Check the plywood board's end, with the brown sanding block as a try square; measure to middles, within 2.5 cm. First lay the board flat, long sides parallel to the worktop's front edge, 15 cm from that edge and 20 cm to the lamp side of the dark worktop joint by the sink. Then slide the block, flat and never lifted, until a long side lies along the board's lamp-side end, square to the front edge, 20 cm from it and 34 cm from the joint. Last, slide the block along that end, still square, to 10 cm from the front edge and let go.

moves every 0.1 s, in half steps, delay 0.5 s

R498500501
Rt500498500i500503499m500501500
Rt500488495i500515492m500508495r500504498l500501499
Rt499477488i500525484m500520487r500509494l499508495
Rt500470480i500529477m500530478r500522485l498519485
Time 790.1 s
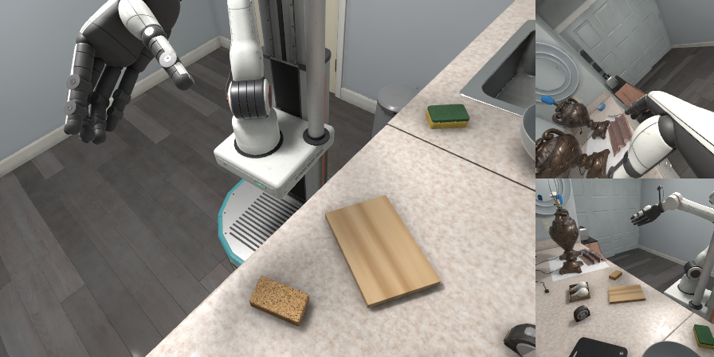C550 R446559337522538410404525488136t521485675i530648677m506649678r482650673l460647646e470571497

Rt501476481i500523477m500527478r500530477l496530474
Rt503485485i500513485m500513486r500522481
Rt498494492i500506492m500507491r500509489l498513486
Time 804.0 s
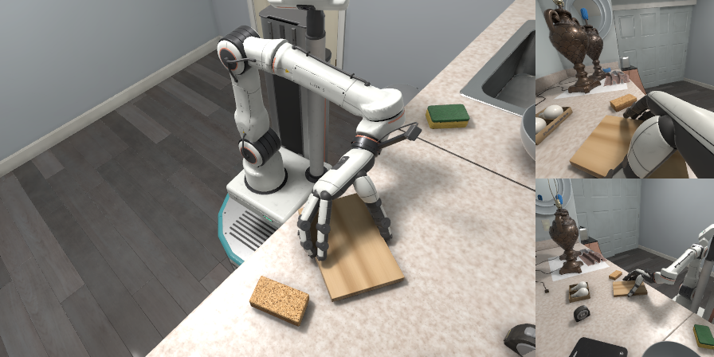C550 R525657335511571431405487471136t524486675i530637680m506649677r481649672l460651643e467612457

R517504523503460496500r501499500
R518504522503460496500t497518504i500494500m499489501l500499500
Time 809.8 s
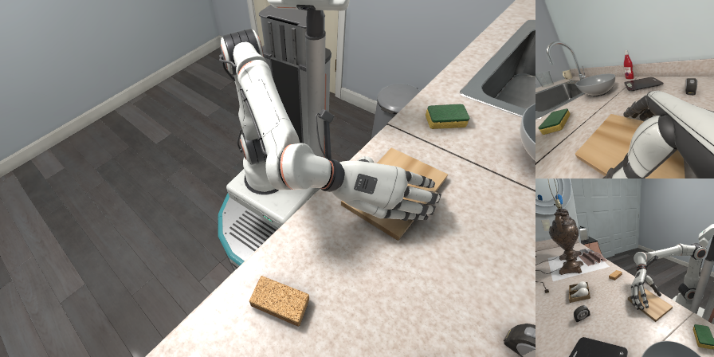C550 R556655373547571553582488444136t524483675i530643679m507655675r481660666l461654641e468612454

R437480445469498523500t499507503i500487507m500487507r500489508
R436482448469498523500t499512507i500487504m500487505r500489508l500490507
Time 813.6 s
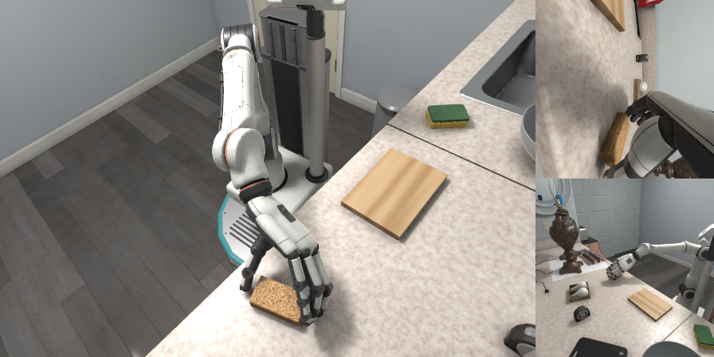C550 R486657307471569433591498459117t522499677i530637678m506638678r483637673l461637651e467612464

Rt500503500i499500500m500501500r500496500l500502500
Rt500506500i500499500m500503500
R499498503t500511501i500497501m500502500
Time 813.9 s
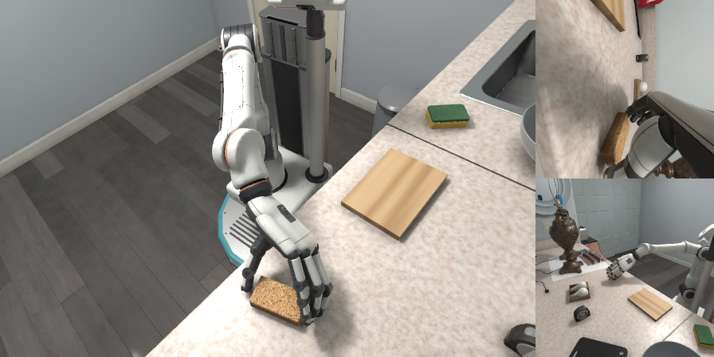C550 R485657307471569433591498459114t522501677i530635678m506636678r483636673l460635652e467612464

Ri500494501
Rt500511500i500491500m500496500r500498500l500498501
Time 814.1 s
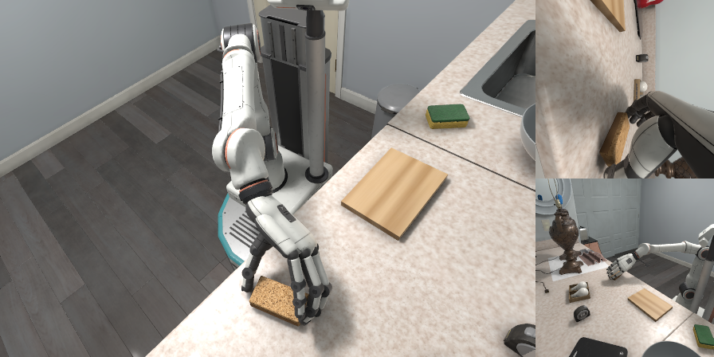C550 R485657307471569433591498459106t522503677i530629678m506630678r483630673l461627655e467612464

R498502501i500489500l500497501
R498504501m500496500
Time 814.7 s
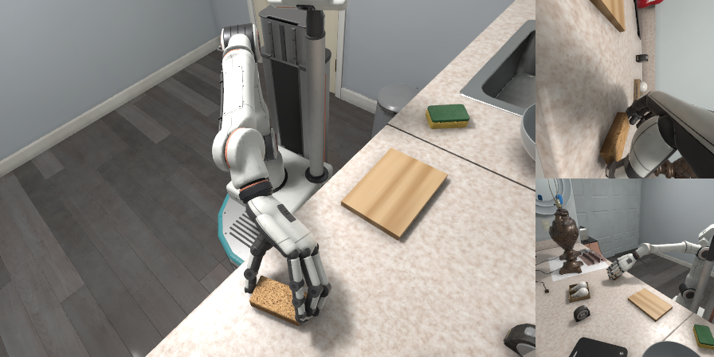C550 R486657308471569433591498459100t521508677i530630678m506629678r483626673l461629654e467612464

R508502507500502500500
R523502513500504500500
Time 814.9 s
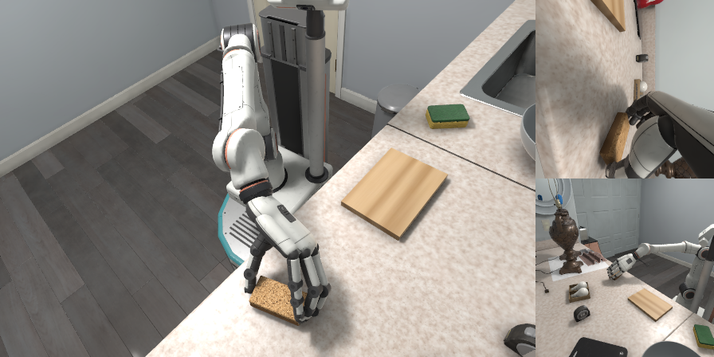C550 R486658307471568433591498459099t521507677i530629678m505627678r483624673l461625656e467612464

R544502524501506502500
R564502532503510501500
R573502536503512501500
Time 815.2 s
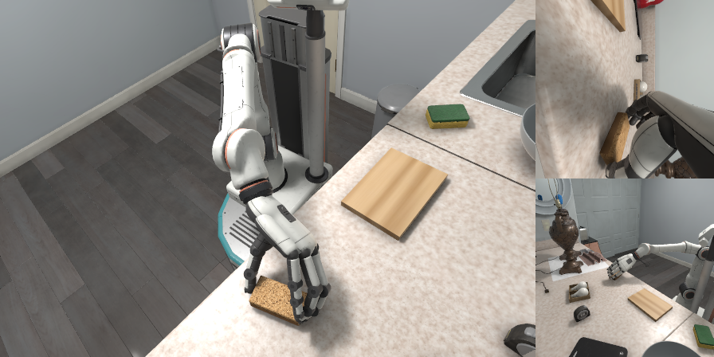C550 R486658308471568433591498459099t521507677i530629678m505627678r483624673l461625656e467612464

R571504533500514500500
R571504533500514500500
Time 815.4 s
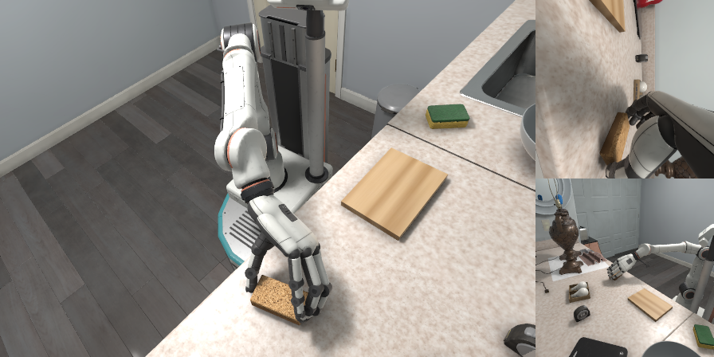C550 R487658308471568433591498458099t521507677i530628678m505627678r483624673l461625656e467612465

R574502533501514502500
R574502533503516501500
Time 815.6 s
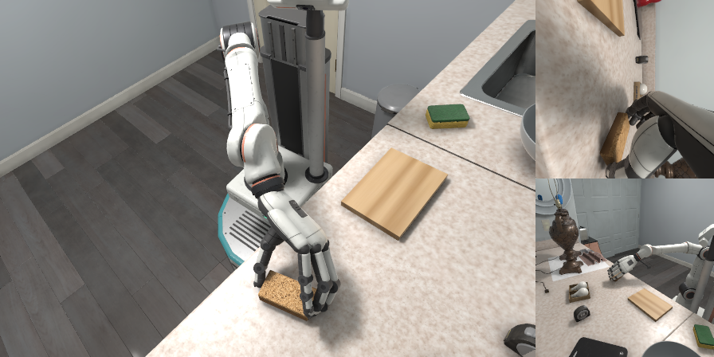C550 R492658311468568434589498455099t521507677i530628678m505627678r483624673l461625656e467612467

R581504534502518499500
R586502539500518500500
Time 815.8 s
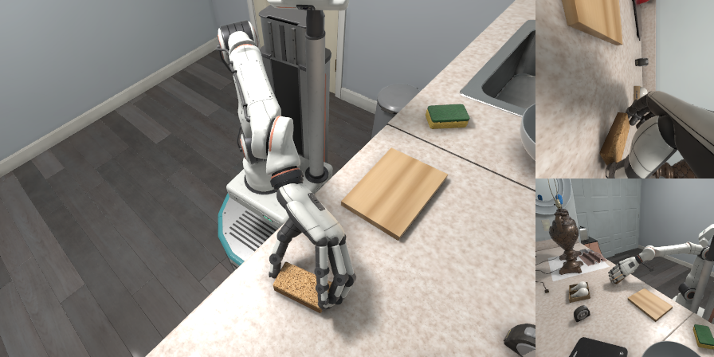C550 R499658315465569436587498450099t521507677i530628678m505627678r483624673l461625656e465613469

R588502542501518502500
R587502545501516502500
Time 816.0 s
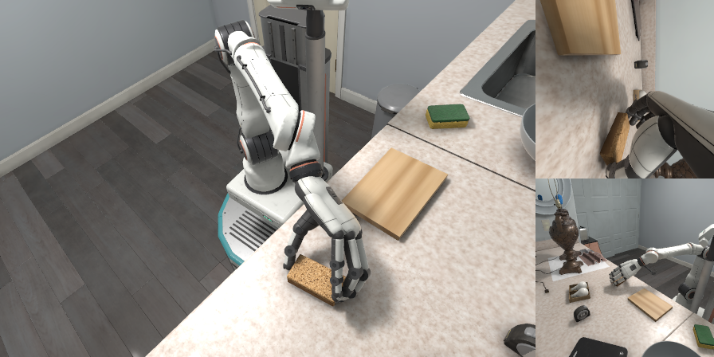C550 R507658318461568438584498445099t521507677i530628678m505627678r483624673l461625656e463613469

R574502542
R556502538500502500500
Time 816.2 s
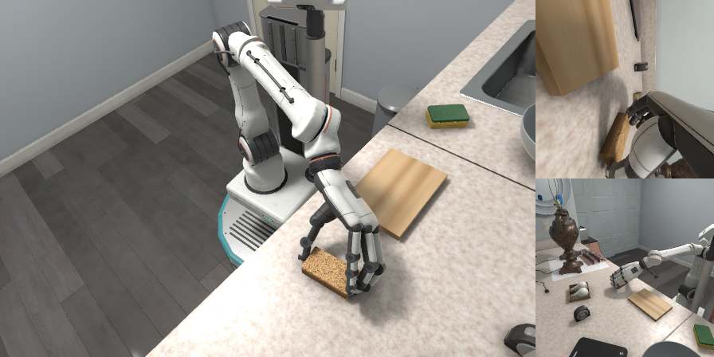C550 R515658322457569441580498440099t521507677i530628678m505627678r483624673l461625656e462613467

R539502531502500499500
R525502523
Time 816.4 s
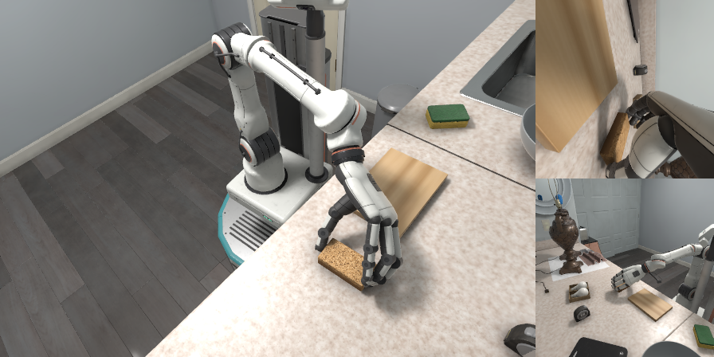C550 R524658326453568444575498434099t521507677i530628678m505627678r483624673l461625656e462612464

R515502515
R507502510
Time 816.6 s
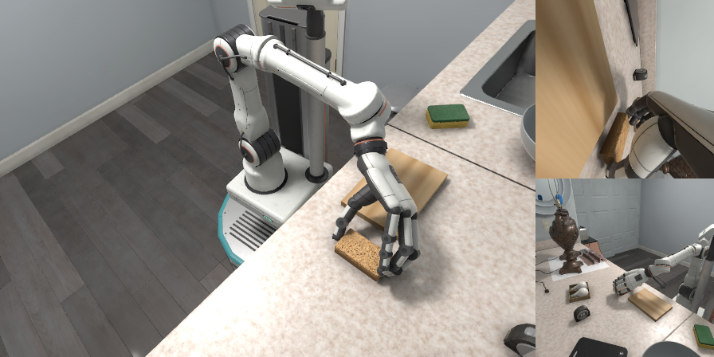C550 R533658331450568447571498430099t521507677i530628678m505627678r483624673l461625656e465612460

hold
hold
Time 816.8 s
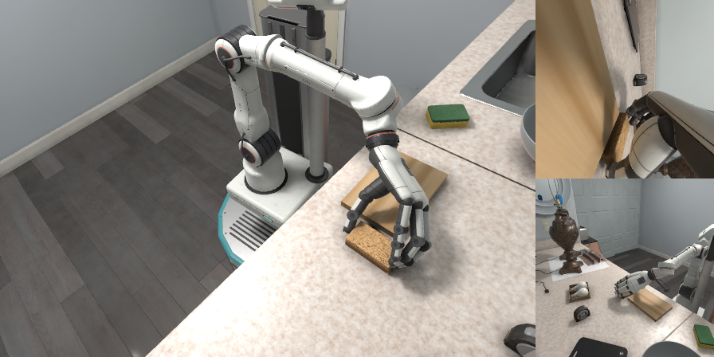C550 R538658335450568447571497430099t521507677i530628678m505627678r483624673l461625656e466612458

hold
R495502507
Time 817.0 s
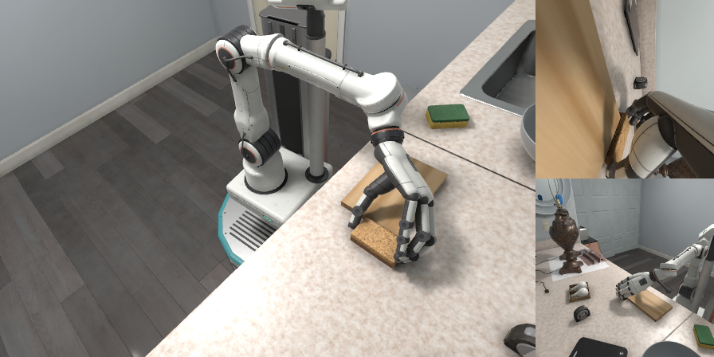C550 R540658337450568447571498430099t521507677i530628678m505627678r483624673l461625656e466612458

R489502513
R478502523
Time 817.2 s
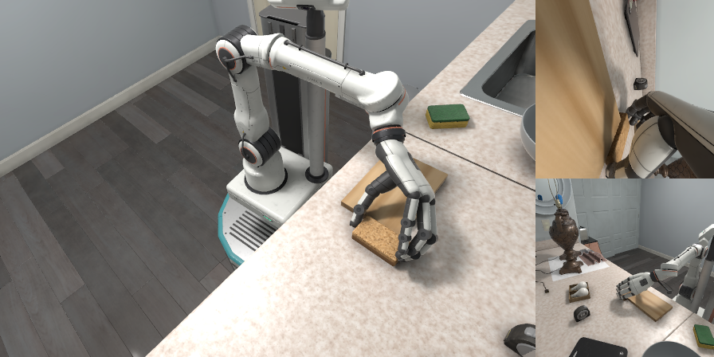C550 R541658337450568447571498430099t521507677i530628678m505627678r483624673l461625656e466612458

R467502531
R459502537
R458502540t503511501i499491501
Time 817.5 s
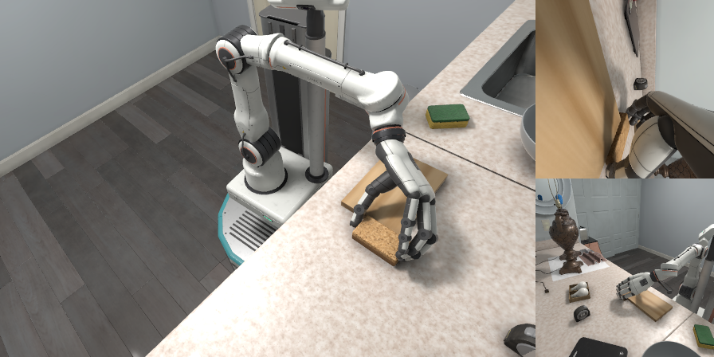C550 R541658337450568447571498430099t521507677i530628678m505627678r483624673l461625656e466612458

R458502540
R458502540
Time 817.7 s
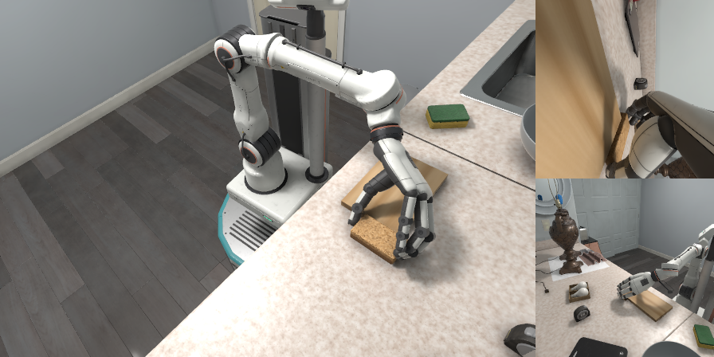C550 R540658339450568447571498430099t521507677i530629678m505627678r483624673l461625656e465612458

R462502536
R467502531
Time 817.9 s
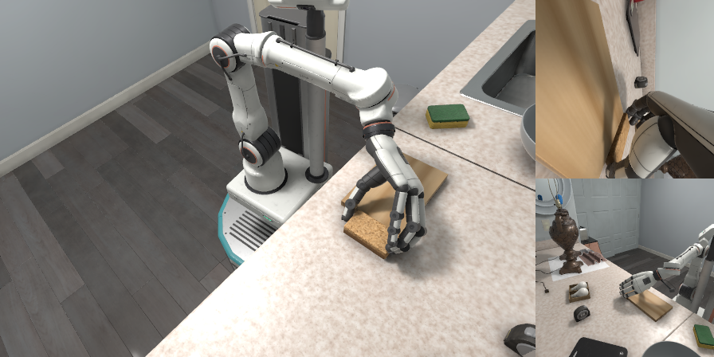C550 R536658342450568446572497430099t521507677i530629678m505627678r483624673l461625656e462612461

R475502522
R482502514
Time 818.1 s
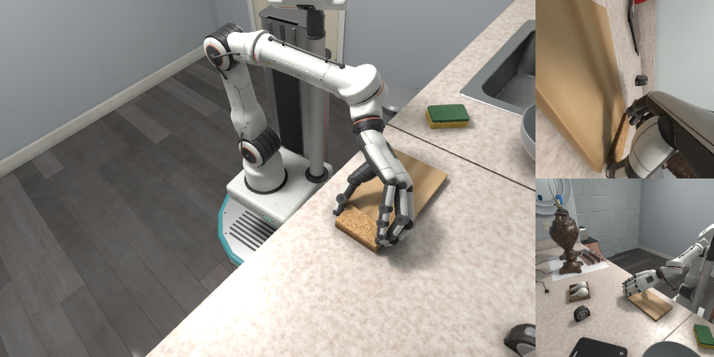C550 R532658347450568446572497430099t521508677i529629678m505627678r483624673l461625656e457613465

R490502507
hold
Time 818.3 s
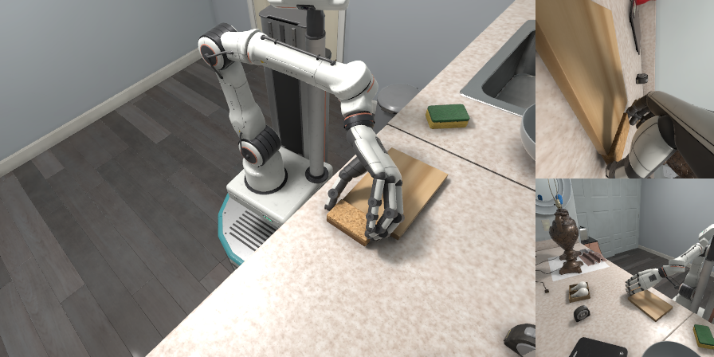C550 R528658351450568446572498430099t521508677i529629678m505628678r483624673l461625656e452614469

hold
hold
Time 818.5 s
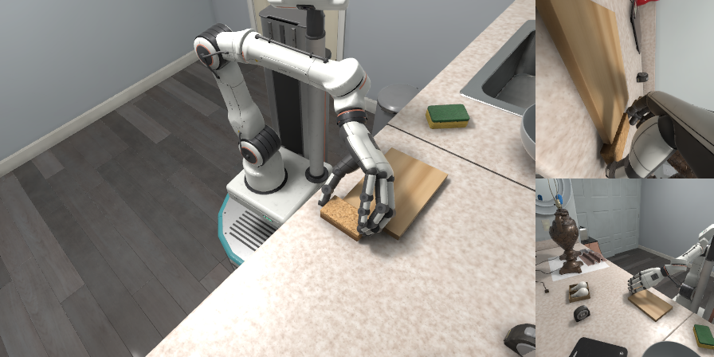C550 R525658353450568446572498430099t521508677i529629678m505628678r483624673l461625656e449615471

Rt501505500i500495500m500499500
R498500501t500501500i500500501m500499500l500501500
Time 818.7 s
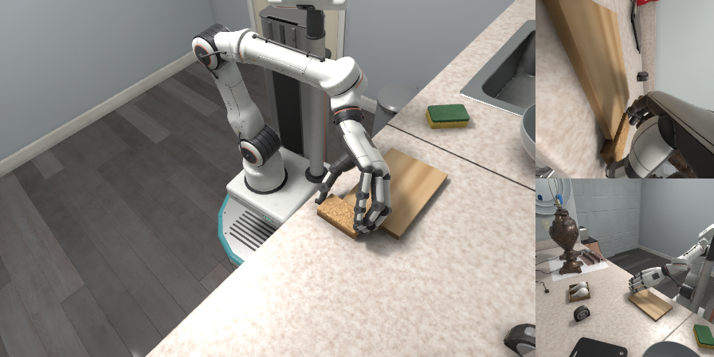C550 R523658355450568447572498430099t521508677i529629678m505628678r483624673l461625656e447616473

R498498501t500499500i500501500m500501500r500501500
R498496501t500498500i500501500m500502500r500502500l500502499
Rt500498500i500502500m500503500r500503500l500502499
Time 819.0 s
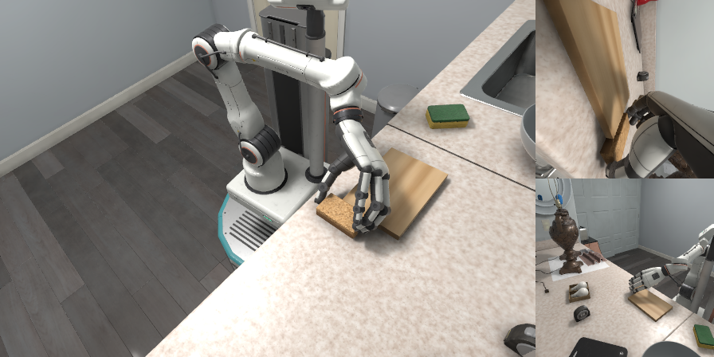C550 R523658355450568447571498430100t521508677i529630678m505628678r483624673l461625656e447616473

R498492501t500497500i500503500m500503500r500504500l500503499
R498482501t500490500i500508500m501509500r500513500l500510497
R500470500t500489500m501509500r500513500l500511496
R499448498i501504500l500509496
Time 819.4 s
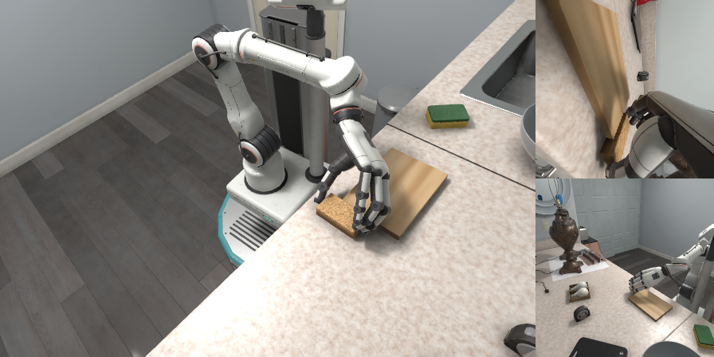C550 R523657355450569447571498430102t521507677i529631678m505628678r483624673l461625655e447616473

R498426496
R497416495l499503499
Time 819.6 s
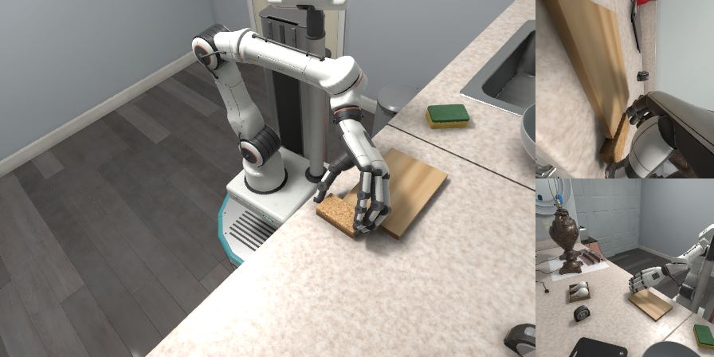C550 R523657355450569447571498430105t521505677i529632678m505630678r483626673l461627655e447616473

R498412492
R499416489
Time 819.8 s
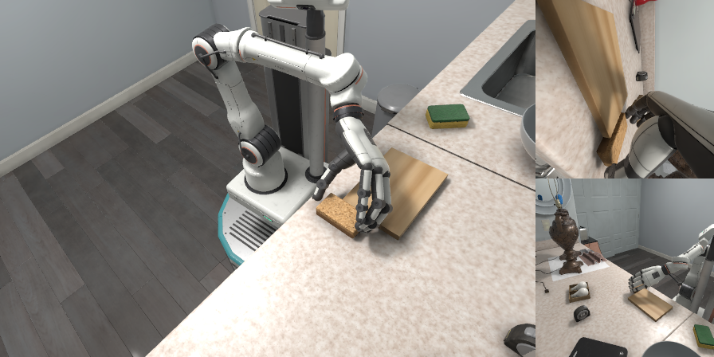C550 R523655355450569447571498430116t521499677i529637678m505635678r483634673l461633653e447616473

R498424488
R497448490l500501499
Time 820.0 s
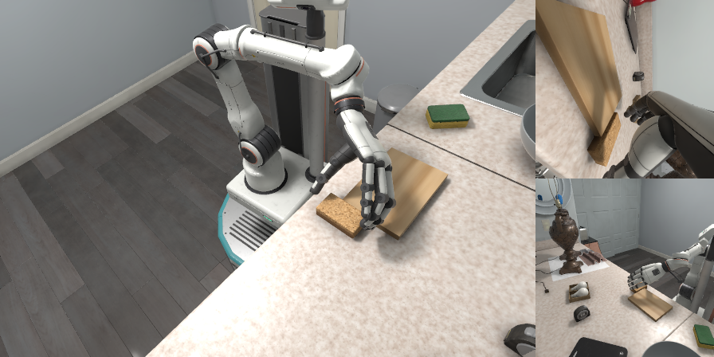C550 R523649354450569447571498430124t521494677i530639678m505639678r483639673l461638650e448615472

R497466495
R498484496l500502499
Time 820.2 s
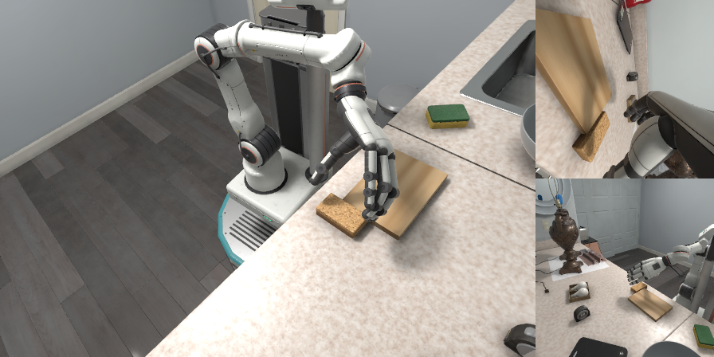C550 R523639354450569447571498430124t521494677i530639678m506639678r483640673l460640649e449615471

hold
hold
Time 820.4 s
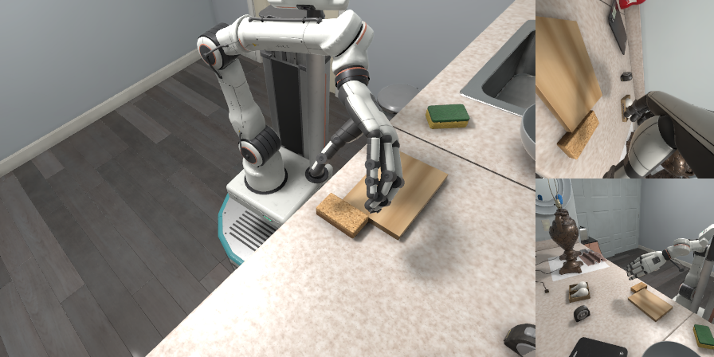C550 R523630353450569448571499430124t521494677i530639678m506640678r483640673l460639650e451614470

hold
hold
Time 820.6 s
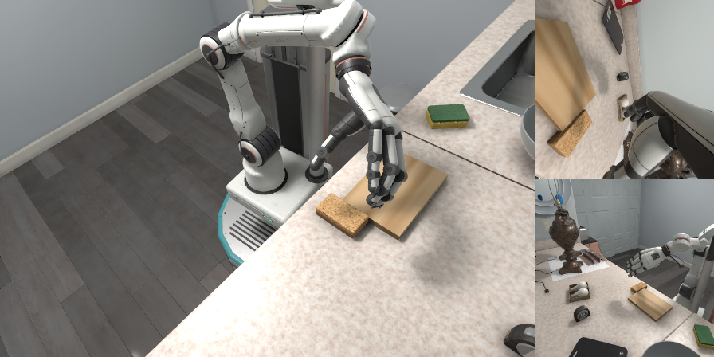C550 R523626352450569448571499430124t521494677i530639678m506640678r483640673l461637651e454614468

hold
hold
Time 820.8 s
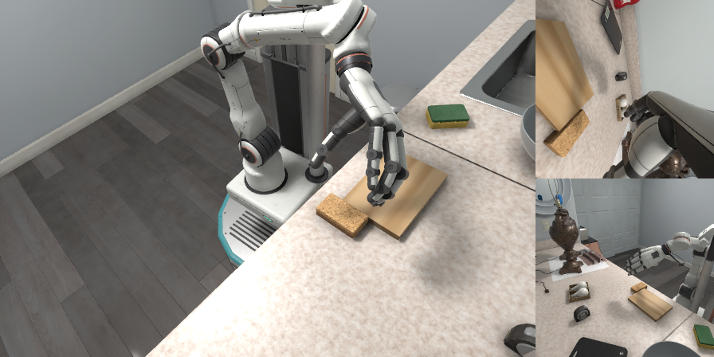C550 R523624351450569448571498430124t521494677i530639678m506640678r483640673l461637651e454613468

hold
hold
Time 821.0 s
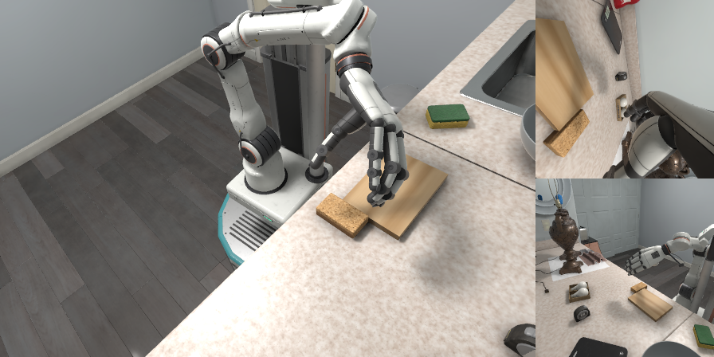C550 R523624351450569447571498430124t521494677i530639678m506640678r483640673l461638650e454613468

hold
hold
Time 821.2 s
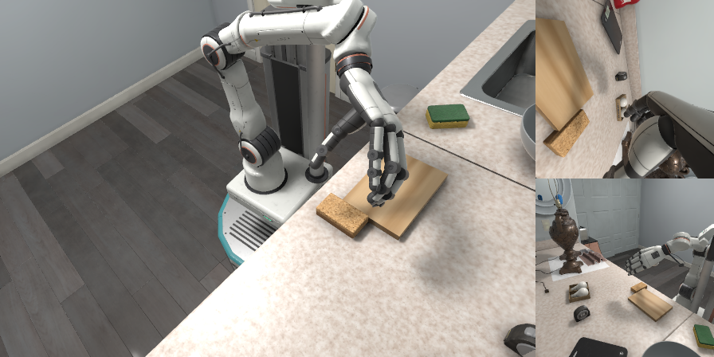C550 R523624351450569447571498430124t521494677i530639678m506640678r483640673l461638650e454613468

hold
hold
